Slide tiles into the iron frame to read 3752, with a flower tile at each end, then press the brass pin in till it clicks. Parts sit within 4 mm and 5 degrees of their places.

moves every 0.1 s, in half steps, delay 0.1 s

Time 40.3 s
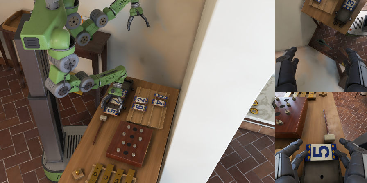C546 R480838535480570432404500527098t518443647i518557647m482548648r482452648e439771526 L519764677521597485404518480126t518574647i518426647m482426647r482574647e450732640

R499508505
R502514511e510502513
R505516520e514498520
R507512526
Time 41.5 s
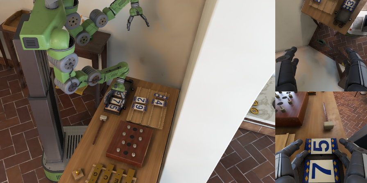C546 R484841550481570431404500527098t518443647i518557647m482548648r482453648e448770539 L518763676521597485404518480126t518574647i518426647m482426647r482574647e450732640

hold
hold
R498500497506500499500
R497500495510500497500
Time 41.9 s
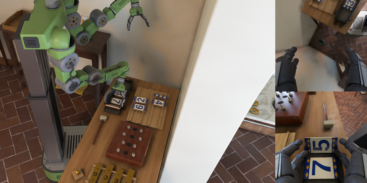C546 R484841551481571432404500527098t518443647i518557647m482548648r482452648e448769540 L518764677521597485404518480126t518574647i518426647m482426647r482574647e450732640

R497500495511500496500e486504480
R497498495511500496500
R498498497510500497500e491498485
R498500497508500498500
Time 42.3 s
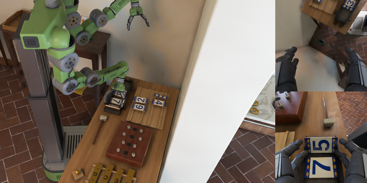C546 R484841551483576438404500527098t518443647i518557647m482548648r482452648e446770536 L518764677521597485404518480126t518574647i518426647m482426647r482574647e450732640

R498498497506500499500
R498498497506500499500
R497498495505498497500
R498498497507498496500
